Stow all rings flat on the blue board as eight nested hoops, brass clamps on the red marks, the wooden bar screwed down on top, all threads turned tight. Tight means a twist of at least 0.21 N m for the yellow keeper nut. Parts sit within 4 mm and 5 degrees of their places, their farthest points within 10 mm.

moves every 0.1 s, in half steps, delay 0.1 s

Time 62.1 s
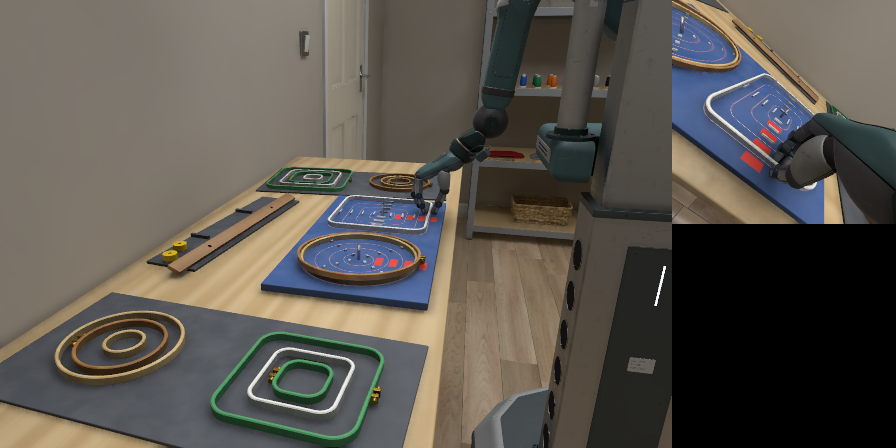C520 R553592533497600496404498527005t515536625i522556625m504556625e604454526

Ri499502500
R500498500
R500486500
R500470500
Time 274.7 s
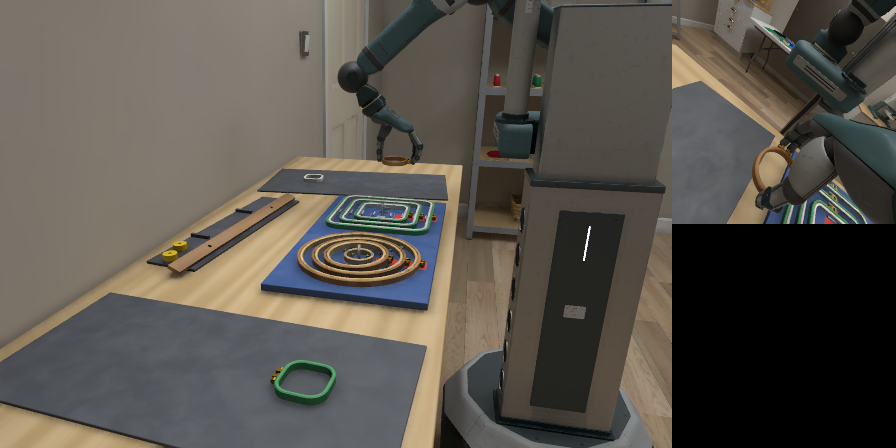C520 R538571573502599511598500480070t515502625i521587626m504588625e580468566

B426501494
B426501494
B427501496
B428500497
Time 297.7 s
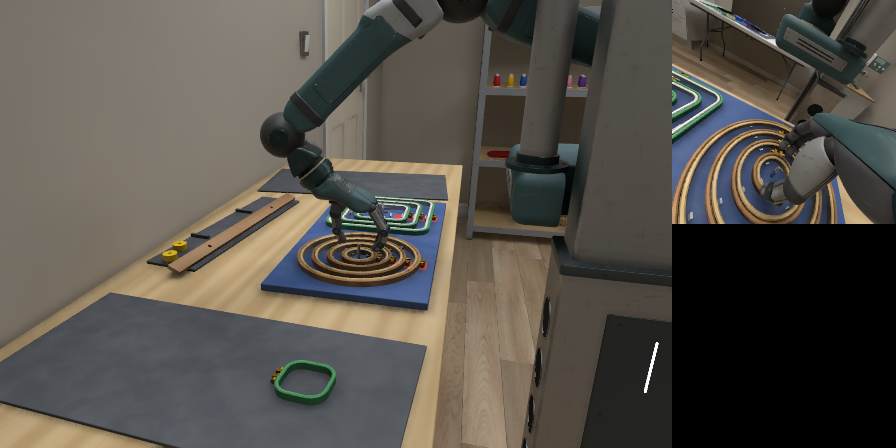C520 R509585468511597522592499461054t515512624i521581625m504581626e546481458

Rt500490500i500511500m500510500
Rt500482501i500522500m500522500
Rt500480500i500520500m500523500
Rt500485498
Ri500505499
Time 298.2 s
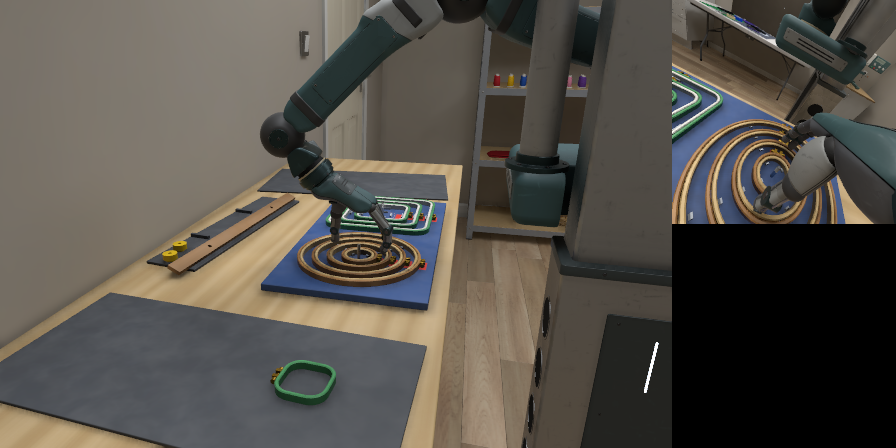C520 R509585468511597522592499461090t515496625i521601625m504600626e546481458

hold
hold
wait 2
R500506500i500501500m500499500
R500512500
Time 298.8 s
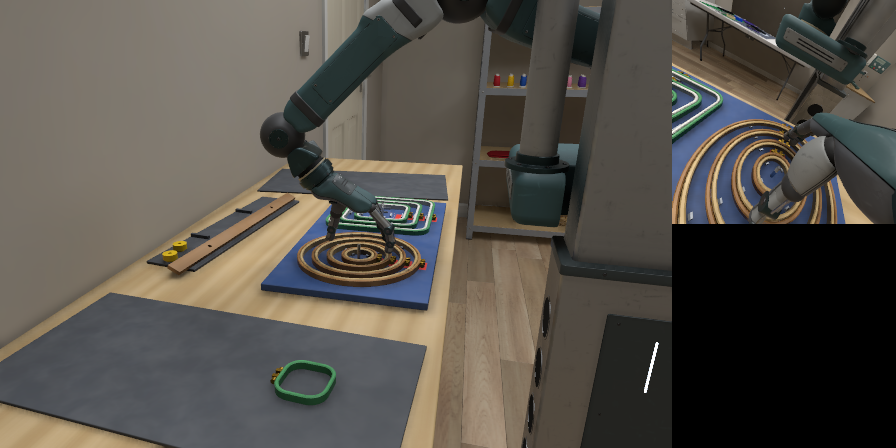C520 R509585468511597522592499461096t515488623i521604625m504606626e546481458

R500514500
R500516500t500501500
R502516499
R502514499
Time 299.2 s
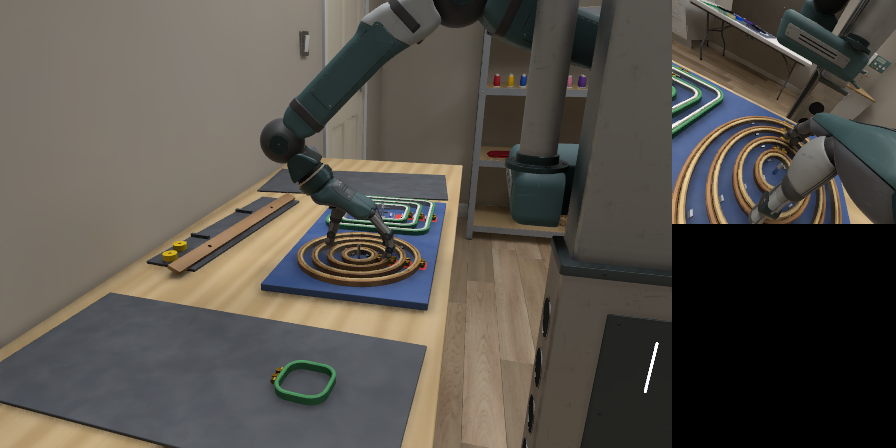C520 R509588468511597522592499461096t515488623i521605624m504605626e545483458

hold
hold
hold
R500508496503500501500
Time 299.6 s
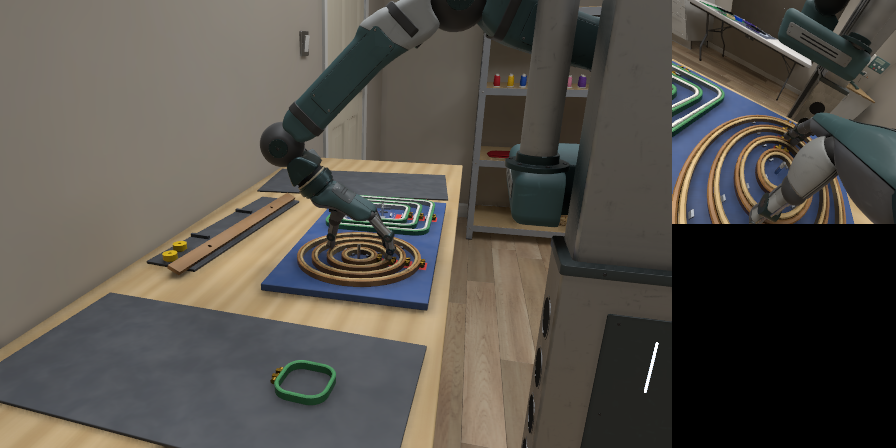C520 R509589469512597522592497461096t515489623i521605624m504606625e544484459

hold
hold
R502506493499496503500
R502506495495494504500
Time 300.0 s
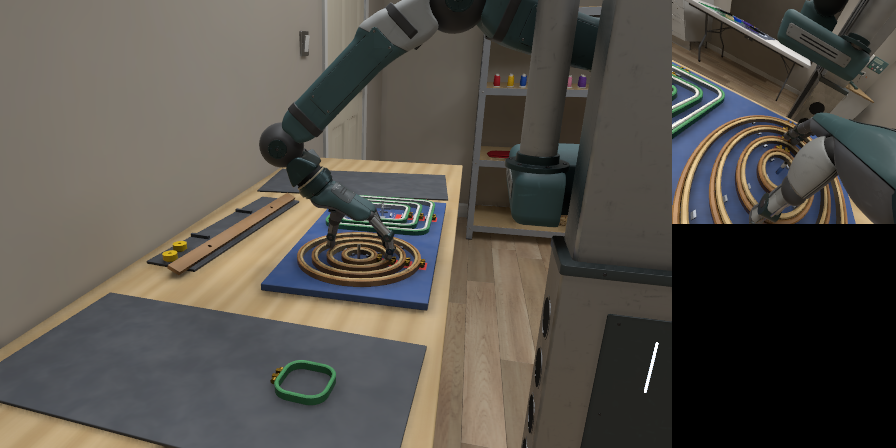C520 R509589469513597522592497460096t515489623i521605624m504606625e544485459

R500506496495492504500t501500500m501498501
R500506494493492505500
R500506494494490507500
R502506493493490505500t500501499
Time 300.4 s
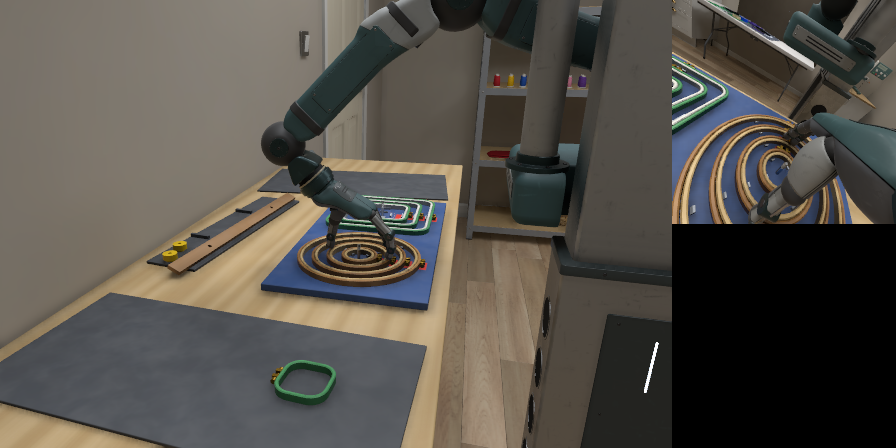C520 R510589469511598519593496464096t516488623i521605624m503606625e544484459

R502506493493490505500t499501499
R500506496493490505500t499503500
R500506496493492505500t500504501
R500506496493492505500t500505502m502498502
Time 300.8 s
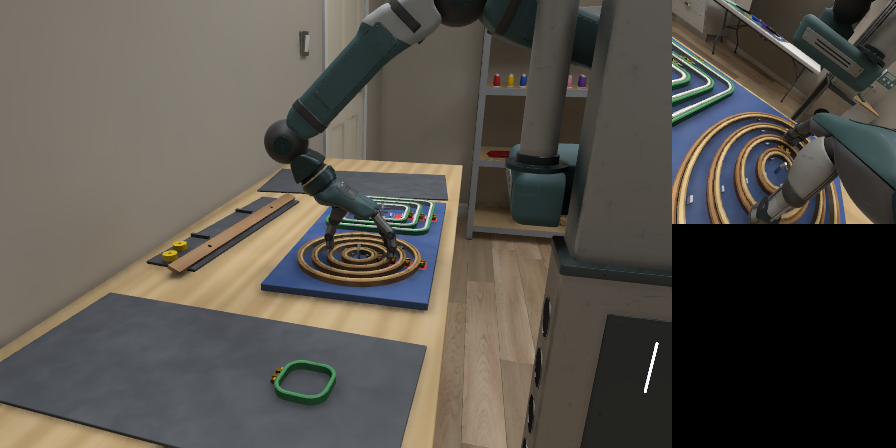C520 R510590469508599514595497471096t516489622i521605624m504606625e545482459

R500506496493492505500
R502506495495492504500
Rm502497501
R500504494t499501500m502499501
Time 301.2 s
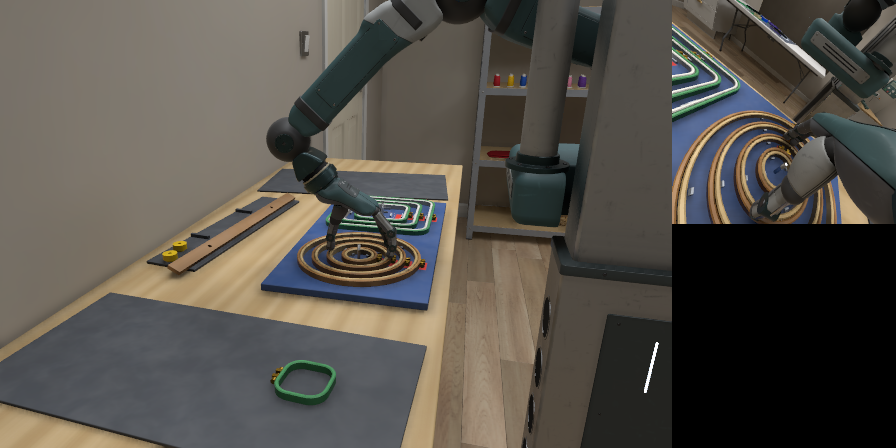C520 R509589469505599509597497476096t516492624i521605624m504606626e546481460

R500494494
R500480494t499500499m501499500
R500458496t499497500m499500500
R501444497t500495500m499501499
